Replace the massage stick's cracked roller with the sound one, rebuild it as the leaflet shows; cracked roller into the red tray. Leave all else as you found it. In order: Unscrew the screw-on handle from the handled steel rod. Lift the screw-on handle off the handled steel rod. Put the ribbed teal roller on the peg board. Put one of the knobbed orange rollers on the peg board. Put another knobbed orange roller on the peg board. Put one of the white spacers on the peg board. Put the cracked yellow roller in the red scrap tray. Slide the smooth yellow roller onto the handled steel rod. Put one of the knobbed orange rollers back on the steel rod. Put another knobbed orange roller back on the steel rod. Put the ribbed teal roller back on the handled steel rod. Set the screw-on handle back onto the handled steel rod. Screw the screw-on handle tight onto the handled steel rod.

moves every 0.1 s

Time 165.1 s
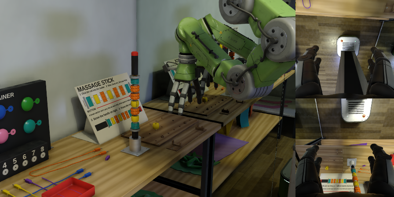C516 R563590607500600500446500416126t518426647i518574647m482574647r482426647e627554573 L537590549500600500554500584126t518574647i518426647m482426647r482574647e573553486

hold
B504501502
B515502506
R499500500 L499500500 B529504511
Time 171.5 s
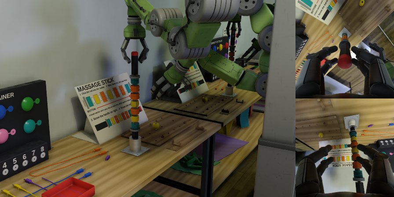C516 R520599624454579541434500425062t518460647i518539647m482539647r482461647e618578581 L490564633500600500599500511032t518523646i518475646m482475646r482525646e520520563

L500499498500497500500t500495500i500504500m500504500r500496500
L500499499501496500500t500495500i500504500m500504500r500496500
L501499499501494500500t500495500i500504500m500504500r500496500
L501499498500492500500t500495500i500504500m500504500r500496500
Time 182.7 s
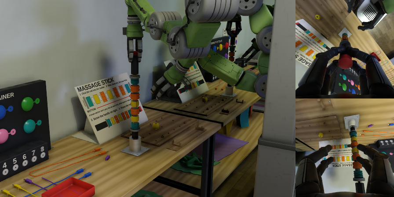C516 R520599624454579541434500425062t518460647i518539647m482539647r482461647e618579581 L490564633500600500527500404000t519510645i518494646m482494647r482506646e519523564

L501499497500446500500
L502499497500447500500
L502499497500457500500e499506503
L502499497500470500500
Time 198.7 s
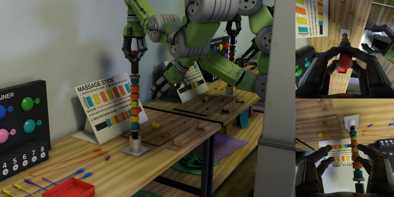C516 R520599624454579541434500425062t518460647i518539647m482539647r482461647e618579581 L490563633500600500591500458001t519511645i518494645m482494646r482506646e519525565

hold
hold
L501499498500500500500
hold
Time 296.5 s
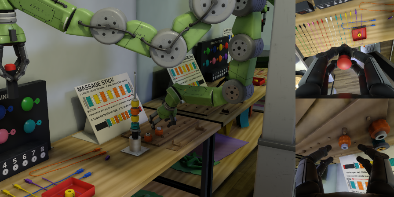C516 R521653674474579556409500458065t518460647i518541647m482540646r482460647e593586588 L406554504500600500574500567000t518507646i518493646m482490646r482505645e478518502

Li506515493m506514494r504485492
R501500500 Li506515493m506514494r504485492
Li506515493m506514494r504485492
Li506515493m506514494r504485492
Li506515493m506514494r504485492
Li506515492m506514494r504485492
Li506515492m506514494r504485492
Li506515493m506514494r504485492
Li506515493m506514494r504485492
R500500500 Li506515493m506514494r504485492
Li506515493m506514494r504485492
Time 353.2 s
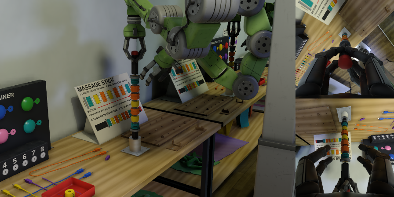C516 R509582618452579539437500422070t518457647i518543647m482543647r482457647e598582586 L490564633500600500599500512000t519508645i518493645m482494645r482508645e520518563

hold
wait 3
L500497498500499500500t499495498i500511495m500509496r500490495
L500497498500498500500t499501500i500502498m500500499r500498498
L501497498501497500500t499508501i500493501m500491501r500507501
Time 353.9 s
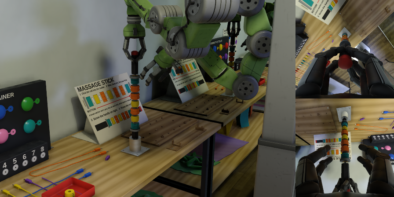C516 R509582618452579539437500422070t518457647i518543647m482543647r482457647e598582586 L490564633500600500599500514002t519510645i518492645m482493645r482509645e520518563

L501498498501496500500t500510501i500489501m500488501r500510501
L501498498500495500500t500509501i500489501m500487502r500511501
L501500498499493500500t500504501i500493501m500493502r500507501
L501500499500485500500i500498501m500498501r500502501
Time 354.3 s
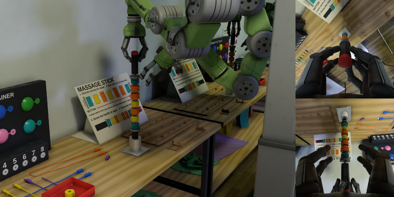C516 R509582618452579539437500422070t518457647i518543647m482543647r482457647e598582586 L490563633500600500597500524022t518519647i518481646m482481647r482519646e520518563

L500500499500476500500
L500500498500463500500t500499500i500501500r500499500
L500499498500452500500
L501499498500447500500
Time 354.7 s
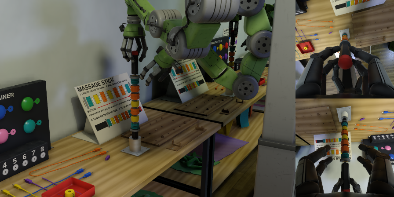C516 R509582618452579539437500422070t518457647i518543647m482543647r482457647e598582586 L490563633500600500567500574021t518518647i518481647m482481647r482519647e519521564

L501499498500446500500e500503502
L501500498500446500500e500499501
L501499498500446500500e500499502
L501499498500446500500e500500502
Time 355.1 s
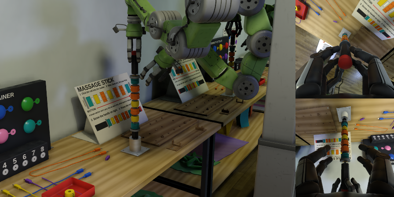C516 R509582618452579539437500422070t518457647i518543647m482543647r482457647e598581586 L490563633500600500493500600021t518518647i518482647m482481647r482519647e519523564

L500499499500445500500e500499502
L500499498500445500500e500498502
L501499498500446500500e500499502
L501499498500446500500e500499501
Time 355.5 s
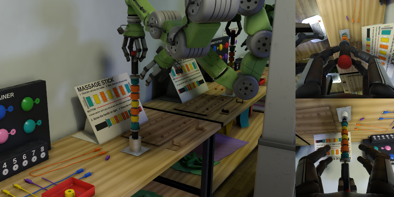C516 R509582618452579539437500422070t518457647i518543647m482543647r482457647e598581586 L490563633500600500423500563021t518518647i518482647m482481647r482519647e519522564

L501499498500446500500e499499502
L500499498500446500500e499498502
L500500498500446500500e499499502
L500499499500446500500e499499501
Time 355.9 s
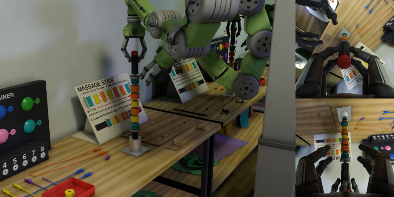C516 R509582618452579539437500422070t518457647i518543647m482543647r482457647e598581586 L490563633500600500401500488021t518518647i518482647m482481647r482519647e519522564

L501499498500446500500e499500501
L501499498500445500500e499500502
L501500498500446500500e499500501
L500499498500446500500e499500501
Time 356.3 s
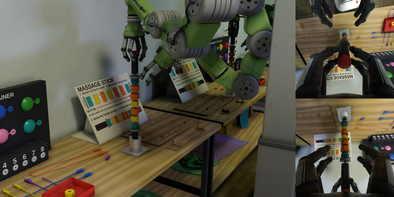C516 R509582618452579539437500422070t518457647i518543647m482543647r482457647e598581586 L490563633500600500440500420021t518518647i518482647m482481647r482519647e519522565

L500499498500446500500e499501500
L500499498500446500500e499500500
L501499498500446500500e499500500
L501499498500445500500e499501500
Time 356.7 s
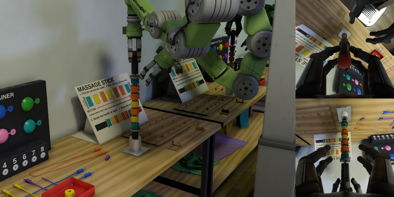C516 R509582618452579539437500422070t518457647i518543647m482543647r482457647e598581586 L490563633501600500517500401021t518518647i518482647m482481647r482519647e519522565

L501500498500446500500e500501500
L500499499500446500500e500501500
L500499499500448500500
L500499498500457501500
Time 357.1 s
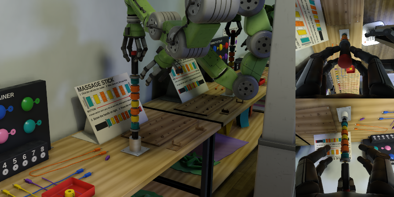C516 R509582618452579539437500422070t518457647i518543647m482543647r482457647e598582586 L490563633501600500581499442021t518518647i518482647m482481647r482519647e519523565

L501499498501469501500
L501499498501484500500
hold
L500499498500499500500
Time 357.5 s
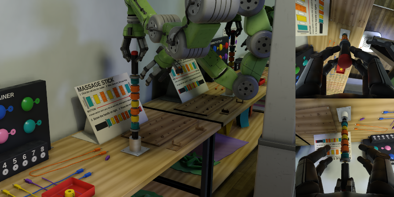C516 R509582618452579539437500422070t518457647i518543647m482543647r482457647e598582586 L490563633500600500592500460021t518518647i518482647m482481647r482519647e519526565

hold
hold
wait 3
L501500498
hold
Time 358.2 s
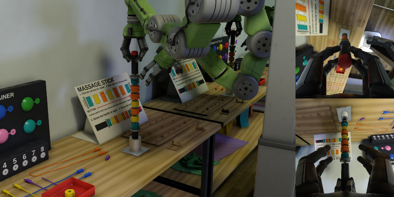C516 R509582618452579539437500422070t518457647i518543647m482543647r482457647e598582586 L490564633500600500592500460021t518518647i518482647m482481647r482519647e519526565

hold
hold
L500499499500503500500t500494500i500505500m500506500r500495500
L500499499500505500500
L501499498500507500500t500494500i500505500m500506500r500495500
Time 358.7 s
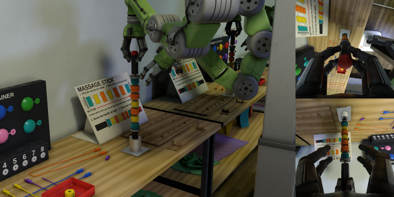C516 R509582618452579539437500422070t518457647i518543647m482543647r482457647e598582586 L490564633500600500590500457013t518514647i518485647m482485647r482515647e519525565

L501500498500511500500t500499500i500506500m500506500r500494500e500496499
L500500498500518500500i500501500m500506500r500494500
L500500498500525500500m500503499r500499499
L501500498500537500500t500493497i500508496m500505497r500495497
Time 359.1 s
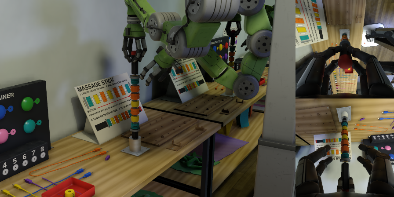C516 R509582618452579539437500422070t518457647i518543647m482543647r482457647e598581586 L490564633500600500576500435011t518513647i518486647m482491647r482511647e519524565

L501499498501548500500t500489496i500515494m500509495r500489495
Re499501500 L500498498501552500500t500487495i500517493m500513494r500485493e501486497
L500498498500554500500t500491496m500513494
L501498498500554500500e500492500
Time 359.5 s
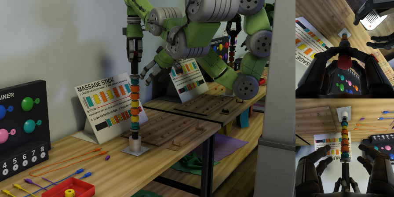C516 R509582618452579539437500422070t518457647i518543647m482543647r482457647e598581586 L490564633501600500512500401000t519507645i518491645m482494645r482507645e520519564

L501498498500554500500e499500501
L500498498500554500500
L500498498500554500500e499498501
L501498498500554500500
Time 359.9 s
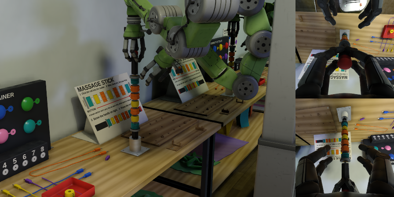C516 R509582618452579539437500422070t518457647i518543647m482543647r482457647e598582586 L490564633500600499444500417000t519507645i518491645m482494645r482507645e520518564

L501498498500554500500e499499501
L500498497501554500500e499501501
L500498497501554500500e499501500
L500498497500554500500e499499501
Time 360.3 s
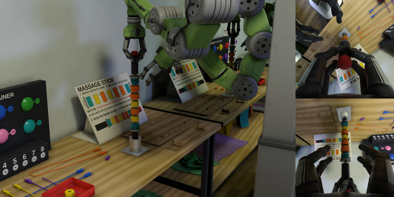C516 R509582618452579539437500422070t518457647i518543647m482543647r482457647e597582587 L490564633500600500400500492000t519507645i518491645m482494645r482507645e520519563

L500498497500554500500e499499502
Re502497500 L500498498500554500500e500501501
L500498497500554500500e500501501
L500498497501554500500
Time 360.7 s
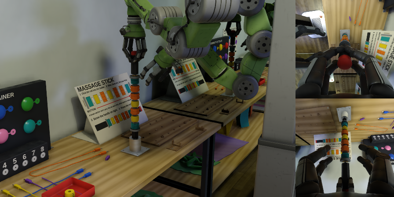C516 R509581618452579539437500422070t518457647i518543647m482543647r482457647e598581586 L490564633500600499426501567000t519507645i518492645m482494645r482507645e520519564

L500498498501554500500e500499500
L500498498500554501500e499502501
L500498498500554501500
L500498498500554500500e499498500
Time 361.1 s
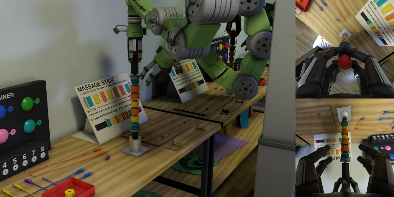C516 R509582618452579539437500422070t518457647i518543647m482543647r482457647e597582586 L490564633499600499497500600000t519507645i518492645m482494645r482507645e520518563

L500498498501554500500e499501500
L500498498501554500500e499500500
L500498498500554500500e499499501
L500498498500554500500e498501502
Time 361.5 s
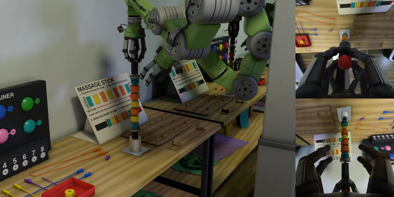C516 R509582618452579539437500422070t518457647i518543647m482543647r482457647e597582586 L490564633499600500570500572000t519507645i518492645m482495645r482507645e520519563

Re501498500 L500498498500552500500
L500498498500543500500e499495500
L500498498500531500500e499500501
L500498498500516500500
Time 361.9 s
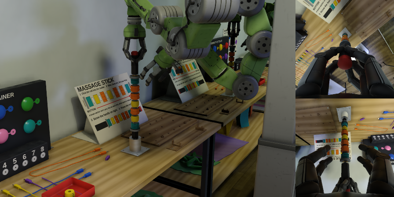C516 R509582618452579539437500422070t518457647i518543647m482543647r482457647e598582586 L490564633500600500599500516000t519507645i518492645m482495645r482507645e520519563

hold
L500498498501501500500
hold
L501498498500500500500
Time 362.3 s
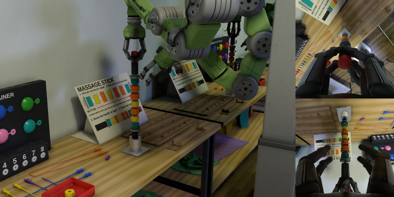C516 R509582618452579539437500422070t518457647i518543647m482543647r482457647e597582586 L490564633500600501599500511000t519507645i518492645m482495645r482508645e520519563

hold
hold
L500498498500499500500t499497498i500507496m500506497r500493497
L500498498500497500500t499505500i500497499m500495500r500503500
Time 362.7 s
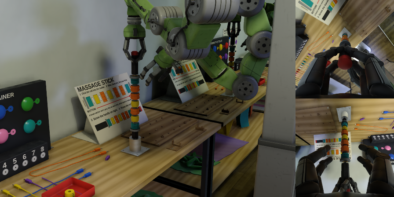C516 R509582618452579539437500422070t518457647i518543647m482543647r482457647e597582586 L490564633500600500599500512000t519507645i518492645m482495645r482508645e520519563

L500498498500497500500t499511501i500490501m500488501r500510501
L501498498500496500500t499511502i500489502m500487502r500511502
L501499498500495500500t499509502i500491502m500489502r500510502
L501500498500493500500t500503501i500497501m500496501r500504501
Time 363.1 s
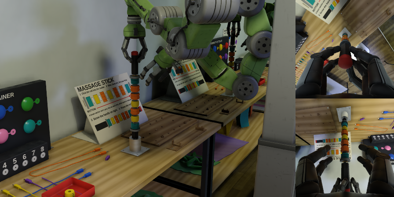C516 R509582618452579539437500422070t518457647i518543647m482543647r482457647e597582586 L490564633500600500598500518021t518519647i518482647m482482646r482518647e520519563

L501499499500485500500t500499500
L501499499500476500500r500499500
L500499498500463500500
L501500498500452500500
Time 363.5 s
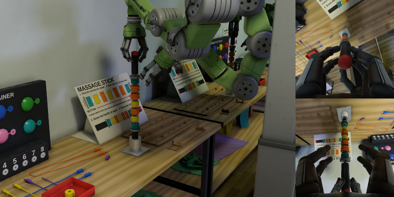C516 R509582618452579539437500422070t518457647i518543647m482543647r482457647e597582586 L490564633500600500586500551021t518518647i518481647m482481647r482519647e520521564

L501500498500447500500
L501499498500446500500e499504501
L500499498500445500500e500498500
L500499498500445501500e500498500
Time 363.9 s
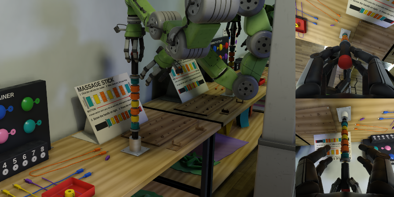C516 R509582618452579539437500422070t518457647i518543647m482543647r482457647e598582586 L490564633500600500522500597021t518518647i518481647m482481647r482519647e519523564

L501499498500446500500e500500500
L501499499500446500500e500499501
L500499499500446500500e499499501
L501500498500446500500e500500501
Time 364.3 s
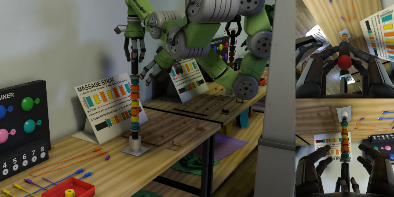C516 R509582618452579539437500422070t518457647i518543647m482543647r482457647e598582586 L490564633500600500445500584021t518518647i518481647m482481647r482518647e519523565

L501500498500446500500e499500500
L501499498500446500500e499499501
L500499498500445500500e499499501
L500499498500445500500
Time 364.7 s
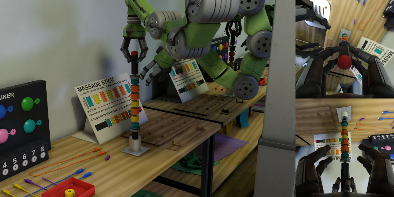C516 R509582618452579539437500422070t518457647i518543647m482543647r482457647e598582586 L490564633500600500402500518021t518518647i518481647m482481647r482518647e519523565

L501499498500446500500e499501502
L500499499500446500500e500498501
L501499499500446500500e500497501
L500499498500446500500e499499500
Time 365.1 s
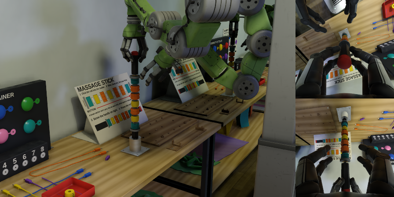C516 R509582618452579539437500422070t518457647i518543647m482543647r482457647e598581586 L490564633500600500419500441021t518518647i518481647m482481647r482518647e519523565

L500499498500446500500e499501501
L500499498500446500500e499502501
L501499498500446500500e500500501
L501499498500446500500e500500500
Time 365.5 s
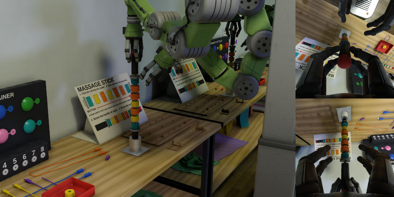C516 R509582618452579539437500422070t518457647i518543647m482543647r482457647e598581586 L490564633501600500487500401021t518518647i518481647m482481647r482518647e519523565

L501500498500446500500e500501501
L500499498500446500500e500501500
L500499498500446500500
L500499498500448500500
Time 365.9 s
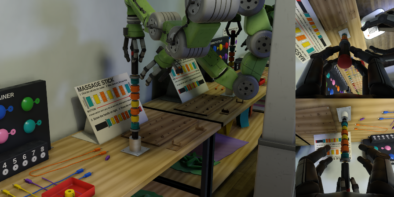C516 R509582618452579539437500422070t518457647i518543647m482543647r482457647e598581586 L490564633501600500562499422021t518518647i518481647m482481647r482518647e519524565

L501500498500457500500
L501499498500469501500
L501499498500484501500
L501499499501495500500
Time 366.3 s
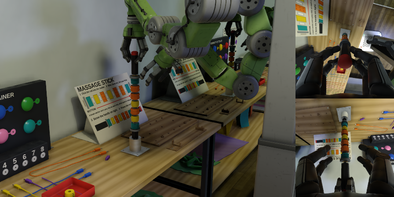C516 R509582618452579539437500422070t518457647i518543647m482543647r482457647e598581586 L490564633500600500592500460021t518518647i518481647m482481647r482518647e519527566

hold
L500499498500500500500
hold
hold
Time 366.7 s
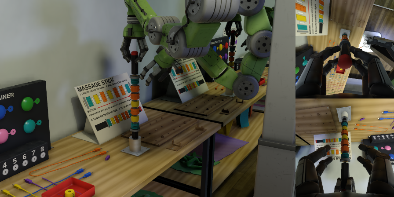C516 R509582618452579539437500422070t518457647i518543647m482543647r482457647e598581586 L490564633500600500592500460021t518518647i518481647m482481647r482518647e519527566

L501499498500503500500t500497500i500503500m500503500r500497500
L501499498500505500500t500495500i500506500m500505500r500494500
L501499498500507500500t500495500m500505500
L500500498500511500500t500495500i500506500m500505500r500494500
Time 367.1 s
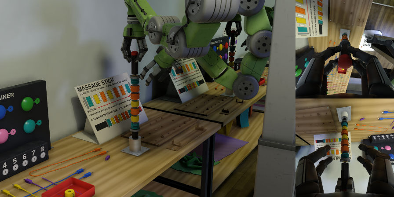C516 R509582618452579539437500422070t518457647i518543647m482543647r482457647e598581586 L490564633500600500590500456014t518515647i518485647m482484647r482515647e519527566

Re499501500 L500500498500517500500t500495500i500501500m500505500r500494500e500494498
L500499498500525500500t500500499m500505500r500494500
L500499498500537500500t500501500i500500499m500506500r500493500
L500499498501548500500t500502500m500506500r500494499
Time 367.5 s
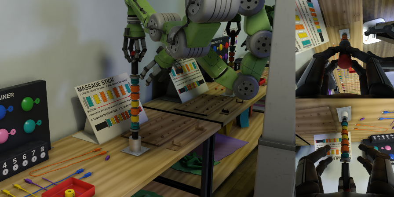C516 R509582618452579539437500422070t518457647i518543647m482543647r482457647e598582586 L490564633500600500565500424010t518512646i518486647m482491647r482508648e519524565

L500499498501553500500t500499500i500503499m500502499r500497499
L501499499500554500500t500494498i500509497m500506496r500491495
Re499501500 L501499499500554500500t500490496i500515494m500512493r500485492e501485499
L501499499500554500500t500489495i500518492m500515492r500483491e500491499
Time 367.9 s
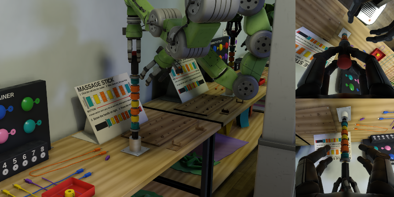C516 R509582618452579539437500422070t518457647i518543647m482543647r482457647e598582586 L490564633501600500491500400004t519509646i518489646m482493646r482506647e520520564

L501498498500554500500i500516493
L501498498500554500500e500498500
L501498498500554500500e499500501
L501498498500554500500e499500501
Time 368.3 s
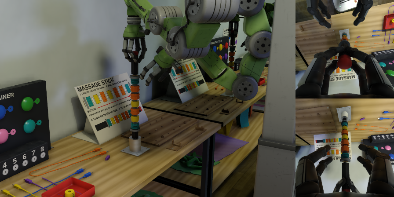C516 R509582618452579539437500422070t518457647i518543647m482543647r482457647e597582587 L490564633500600499422500437001t519507645i518491646m482494645r482506646e520519564

L501498498500554500500e499499501
L501498497500554500500e499500500
L500498497500554500500e499500500
L500498497500554500500e499499500
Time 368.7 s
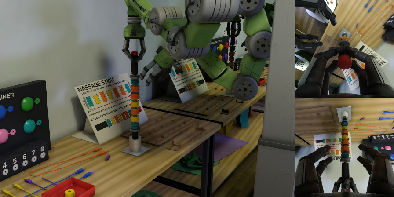C516 R509582618452579539437500422070t518457647i518543647m482543647r482457647e597582587 L490564633500600499401500513000t519507645i518491645m482494645r482506646e520519564

L500498497500554500500e499499500
L500498497500554500500e499500500
L500498497500554500500e499500500
L500498497501553500500e499500500
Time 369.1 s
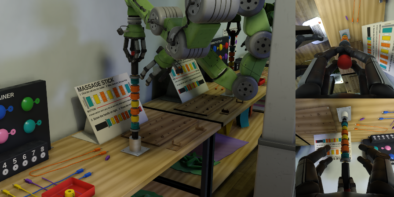C516 R509582618452579539437500422070t518457647i518543647m482543647r482457647e597582587 L490564633500600499441500580000t519507645i518491645m482494645r482506646e520519564

L500498497501554500500e499499500
L499498497500554500500e499498501
L499498498500554500500e499499501
L499498498500554500500e499500501
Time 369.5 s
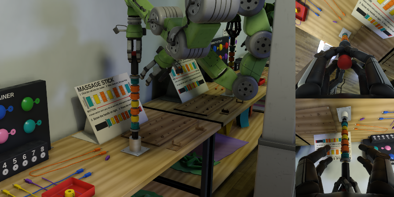C516 R509582618452579539437500422070t518457647i518543647m482543647r482457647e597582587 L490564633500600500517500599000t519507645i518491645m482494645r482506646e520519563

L499498498501554500500e500500500
L500498498501554500500e500500500
L500498498500554500500e499500500
L500498498500552500500
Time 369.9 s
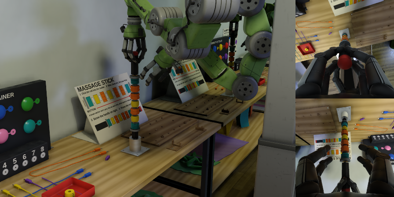C516 R509582618452579539437500422070t518457647i518543647m482543647r482457647e597582586 L490564633500600500583500556000t519507645i518491645m482494645r482506646e520519563

L500498498501543500500
L500498498501531500500e499497499
Re501498500 L500498498500517500500
Lt499495498i500511495m500511495r500486493
